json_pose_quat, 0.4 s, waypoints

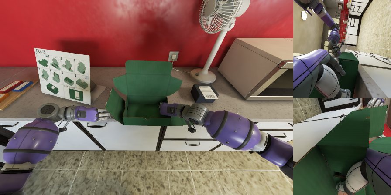R 497 -112 908, 73 -7 -68, 7 100 -2, 0, tips 13 33 125, 20 45 124, 4 47 123, -12 47 121. L 428 205 954, 59 -55 -60, 42 84 -35, 35, tips 15 -22 124, 21 -72 126, 4 -71 125, -13 -73 122. Base. Head 0 46. Camera 131 1 1386, 69 0 -72, 0 -100 0
{"right": {"position": [0.497, -0.112, 0.908], "rotation": [0.400, 0.031, 0.916, -0.022], "gripper": 0.000, "thumb": [0.013, 0.033, 0.125], "index": [0.020, 0.045, 0.124], "middle": [0.004, 0.047, 0.123], "ring": [-0.012, 0.047, 0.121]}, "left": {"position": [0.428, 0.205, 0.954], "rotation": [0.370, 0.133, 0.884, -0.254], "gripper": 0.035, "thumb": [0.015, -0.022, 0.124], "index": [0.021, -0.072, 0.126], "middle": [0.004, -0.071, 0.125], "ring": [-0.013, -0.073, 0.122]}, "base": [0.000, 0.000, 0.000], "head": [0.000, 0.805]}

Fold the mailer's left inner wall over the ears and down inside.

{"right": {"position": [0.497, -0.116, 0.894], "rotation": [0.399, 0.031, 0.916, -0.027], "thumb": [0.016, 0.052, 0.119], "index": [0.020, 0.039, 0.122], "ring": [-0.012, 0.046, 0.120]}, "left": {"position": [0.428, 0.203, 0.954], "rotation": [0.367, 0.130, 0.885, -0.253], "ring": [-0.013, -0.072, 0.122]}, "base": [0.000, 0.000, 0.001]}
